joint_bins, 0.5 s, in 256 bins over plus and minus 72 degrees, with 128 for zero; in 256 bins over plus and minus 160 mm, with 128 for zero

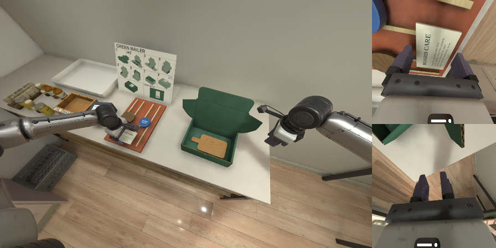R joints 95 47 -97 102 93 -86 -15, 533 -240 1022, 0 0 -100, 94 -35 0, 28. L joints 88 76 -114 110 80 -66 -54, 417 438 868, 0 0 -100, -100 2 0, 86. Torso joints 416. Base. Head 18 58. Camera 226 21 1471, 50 16 -85, 31 -95 0

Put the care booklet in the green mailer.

128 128 128 128 128 128 128 75 126 127 128 127 127 130 128 225 128 128 128 128 128 128
